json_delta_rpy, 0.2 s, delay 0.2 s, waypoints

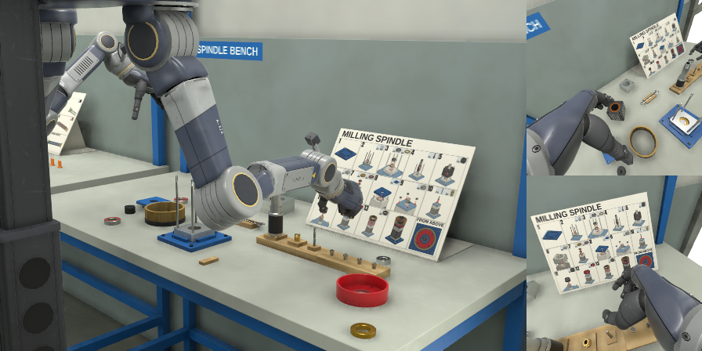R 574 -223 974, 34 62 -71, 88 -48 0, 27, tips 15 17 124, 15 76 126, 6 43 75, -10 40 66, -21 39 59. L 462 350 1154, -8 -33 -94, -97 25 0, 96, tips 15 12 123, 21 -106 124, 4 -106 125, -13 -107 122, -28 -104 102. Base. Camera -586 -1119 1382, 70 68 -22, 70 -71 1

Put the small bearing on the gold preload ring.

{"right": {"position": {"x": 27.8, "y": -70.9, "z": -50.0}, "rotation": {"roll": -0.2, "pitch": 0.0, "yaw": 1.1}, "thumb": {"thumb_x": 0.2, "thumb_y": -0.3, "thumb_z": 0.4}, "index": {"index_x": -0.1, "index_y": 0.0, "index_z": 0.0}, "middle": {"middle_x": -0.1, "middle_y": 0.0, "middle_z": 0.1}, "ring": {"ring_x": -0.1, "ring_y": -0.1, "ring_z": 0.0}, "little": {"little_x": 0.7, "little_y": -0.1, "little_z": -0.9}}, "left": {"position": {"x": 0.3, "y": 0.1, "z": -0.5}}, "base": {"forward": -0.4, "left": 0.3, "turn_left": 0.0}}
